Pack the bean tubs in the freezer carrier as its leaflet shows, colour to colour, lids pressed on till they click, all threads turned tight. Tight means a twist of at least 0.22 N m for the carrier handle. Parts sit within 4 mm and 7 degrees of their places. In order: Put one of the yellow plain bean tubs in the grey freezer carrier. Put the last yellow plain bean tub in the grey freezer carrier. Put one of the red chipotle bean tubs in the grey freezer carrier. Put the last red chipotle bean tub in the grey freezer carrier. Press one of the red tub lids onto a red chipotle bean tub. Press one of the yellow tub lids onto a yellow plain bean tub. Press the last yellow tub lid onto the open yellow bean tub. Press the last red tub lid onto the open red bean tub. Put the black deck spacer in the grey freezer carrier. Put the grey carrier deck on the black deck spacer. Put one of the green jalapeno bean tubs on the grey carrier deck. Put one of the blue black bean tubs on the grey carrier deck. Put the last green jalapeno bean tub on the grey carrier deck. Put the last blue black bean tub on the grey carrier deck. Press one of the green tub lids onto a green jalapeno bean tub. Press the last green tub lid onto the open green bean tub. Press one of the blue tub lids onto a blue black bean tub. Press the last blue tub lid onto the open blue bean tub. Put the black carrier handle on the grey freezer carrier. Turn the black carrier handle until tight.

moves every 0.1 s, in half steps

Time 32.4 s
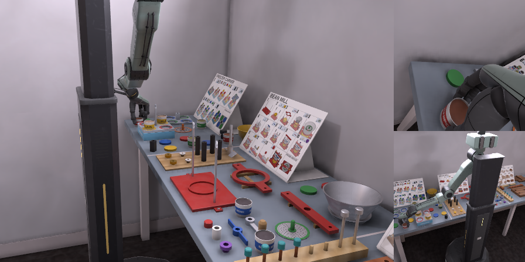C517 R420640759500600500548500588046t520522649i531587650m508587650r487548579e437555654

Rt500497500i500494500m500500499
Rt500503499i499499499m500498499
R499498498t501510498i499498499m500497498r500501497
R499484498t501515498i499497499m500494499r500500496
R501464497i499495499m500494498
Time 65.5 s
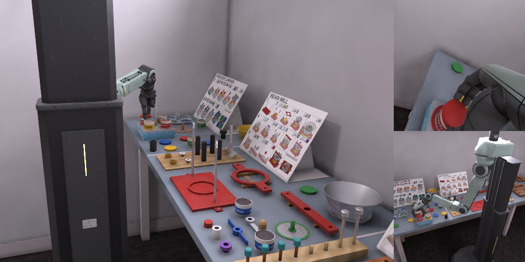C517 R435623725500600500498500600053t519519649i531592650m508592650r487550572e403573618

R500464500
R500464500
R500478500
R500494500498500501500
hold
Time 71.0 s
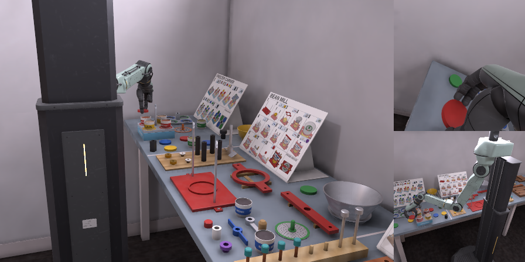C517 R428622744500600499498501600053t520519649i531591650m508592650r487550572e406568632

R478566563
R483574547
R487576530
R495568515
R498556507
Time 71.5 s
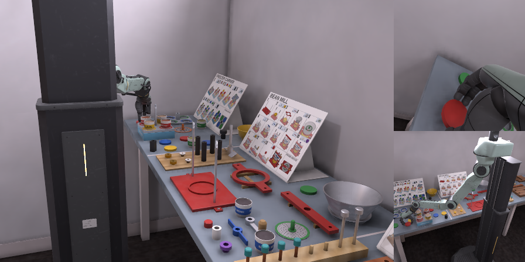C517 R425641753500600499498501600053t520519649i531591650m508592650r487550572e407562644

R498542501
R500528500
R502514499
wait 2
Rt500504500i500499500
R499506498t500501500m500499500
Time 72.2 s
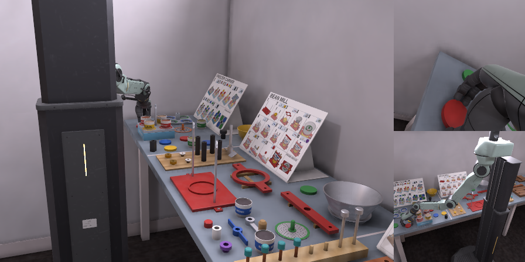C517 R425645754500600500498500600053t520519649i531591650m508591650r487550572e407561646

Rt500499500i500501500m500501500
hold
Rt500499500i500502500m500502500
R501504497t500499500i500502500m500502500
R501494497t500496500i500504500m500504500
R499482498t500492500i500509500m500509500r500499502
R499468498t500491500i500511500m500510500r500499505
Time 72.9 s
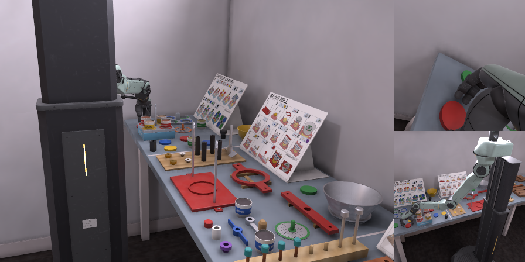C517 R425643754500600500498500600067t520512649i531599650m508599650r487549573e407562645

R499460498t500494500i500507500r500499506
R500460500r500499505
R500466500
R500480500r500500502
R500492500
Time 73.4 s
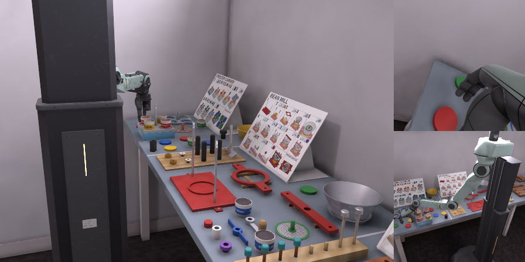C517 R425635754500600500498500600076t520508648i531603650m508604650r487548579e406563642

hold
hold
R500518500t500503500i500498500m500498500
R501534502t500501500i500499500m500500501
R499540503t500505500i499497500m500498500r500500499
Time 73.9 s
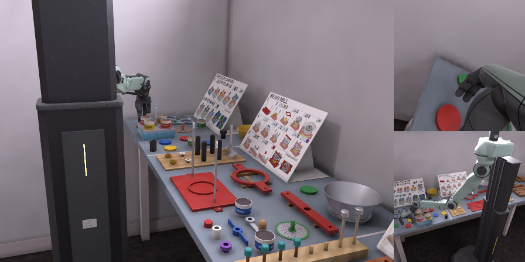C517 R425639754500600500498500600074t520509648i531602650m508603650r487548580e406562643

R499536503t499502500i500498500r500500501
R500530500i500499500m500499500r500500501
R500520500t500505500i500497500m500497500r500500499
R499512498t500501500i500499500m500499500r500500499
R499504498t500502500i500498500m500499500
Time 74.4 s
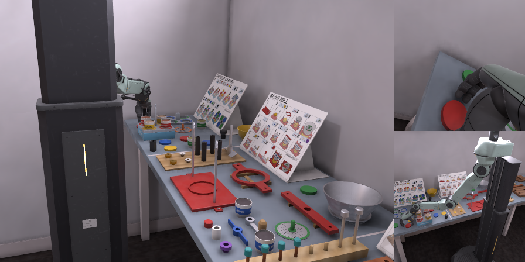C517 R425645754500600500498500600066t520514649i531599650m508600650r487548579e407561646

Rt500499500i500501500m500499500r500500501
Ri500501500
Rt500501500i500498500m500498500
R500502500t500505500i500494500m500495500
Rt500509500i500491500m500492500
R500502500t500511500i500490500m500490500
Rt500511500i500489500m500489500
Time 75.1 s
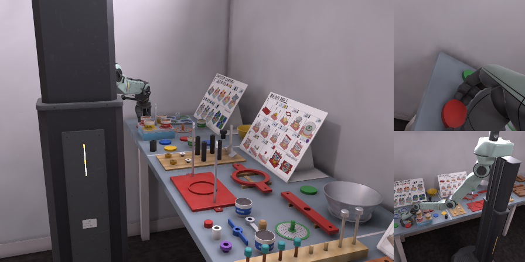C517 R425645754500600500498500600053t520520649i531592650m508593650r487548580e407561646

Rt500499500i499500500m500500499
Rt500503499i499500499m500500499r500500498
Rt501505499r500500496
R500500500t501507499i500498500m500498500
R500488500t501506500i500497500m500497500r500500496
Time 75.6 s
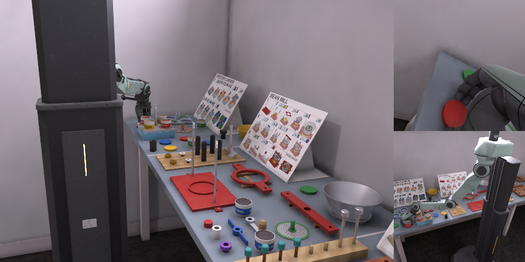C517 R425645754500600500498500600053t520520648i530592650m508592650r487549577e407561646

R500472500t500505500r500500497
R501454497r500500497
R502442495r500501497
R505430485
R508424474
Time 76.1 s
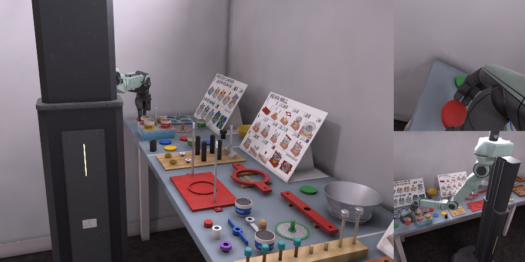C517 R425634753500600500498500600052t519520649i531591650m508592650r487549572e406564640

R515426458
R522434443
R524448432
R525460427
R524474432
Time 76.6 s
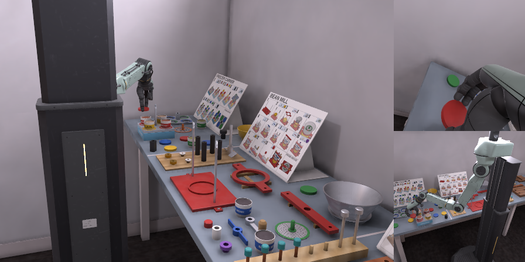C517 R431616737500600501498499600052t519520649i531591650m508592650r487550571e405570627

R522486439
R517498453
R511506471
R505506485
hold
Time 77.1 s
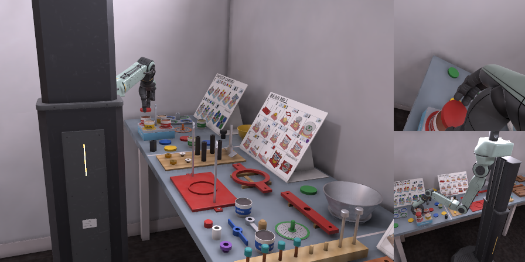C517 R435614726500600500498500600052t519520649i531591650m508592650r487550571e404573619

hold
hold
R500514500
R500530500
R499534498
